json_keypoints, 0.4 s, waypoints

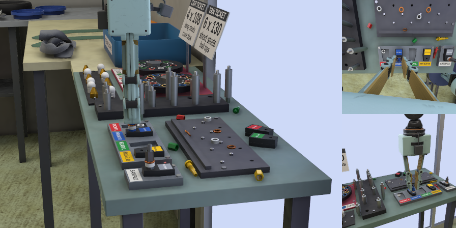R 709 -391 870, 0 -1 -100, -99 14 0, 23. Camera -410 -229 1208, 93 -20 -29, -21 -98 0
{"arm": {"points": [709.3, -390.2, 990.0, 730.8, -393.9, 870.1, 688.1, -387.8, 870.0]}}

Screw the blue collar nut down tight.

{"arm": {"points": [709.2, -390.2, 990.1, 724.2, -387.3, 870.1, 695.0, -394.4, 870.1]}}
